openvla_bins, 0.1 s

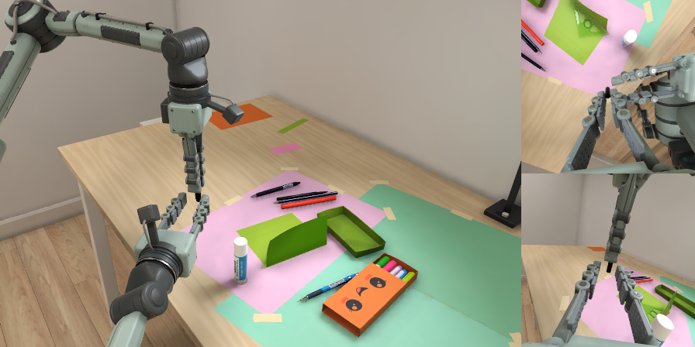R -125 56 801, 15 -49 86, 99 9 -13, 30. L -119 12 810, -1 86 51, -15 50 -85, 10. Camera 589, 1 -86 -51

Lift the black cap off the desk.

128 128 128 128 128 128 67 128 129 126 128 128 128 0
